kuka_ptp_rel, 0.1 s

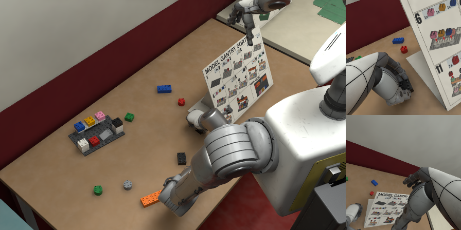R joints 92 50 -58 110 -110 97 -103, 560 -55 500, 0 0 -100, 100 0 0, 104, tips 9 -10 133, 25 112 135, 7 113 135, -11 113 131. L joints 16 12 -52 91 -15 -70 89, 572 22 22, 11 -28 -96, -93 -37 0, 25, tips 15 -29 134, 25 -70 135, 7 -70 135, -11 -44 65. Torso joints 931. Base. Camera -386 624 1306, 61 -30 -74, -37 -93 7

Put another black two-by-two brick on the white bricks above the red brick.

L: PTP_REL {A1 0.03, A2 0.05, A3 0.05, A4 0.18, A5 0.09, A6 -0.14, A7 -0.09}
L: GRIP(10.2)
L: SET_ring({ring_x 0.0, ring_y -0.5, ring_z -1.0})
